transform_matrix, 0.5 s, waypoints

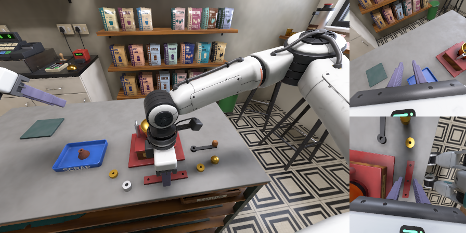R 367 -79 19, 0 0 -100, -98 19 0, 38. L 631 202 199, 51 -35 -79, -57 -82 0, 32. Base. Camera 151 -30 435, 73 -27 -63, -35 -94 0
right matrix: -0.191 -0.982 -0.001 0.367 -0.982 0.191 0.002 -0.079 -0.001 0.001 -1.000 0.019; gripper: 0.038
left matrix: 0.642 -0.575 0.507 0.631 -0.454 -0.818 -0.353 0.202 0.618 -0.004 -0.786 0.199; gripper: 0.032
base: 0.000 0.000 0.000

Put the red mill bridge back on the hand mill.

right matrix: -0.192 -0.981 0.000 0.367 -0.981 0.192 0.002 -0.079 -0.002 0.000 -1.000 0.014; gripper: 0.000
left matrix: 0.642 -0.575 0.507 0.630 -0.454 -0.818 -0.353 0.202 0.618 -0.004 -0.786 0.199
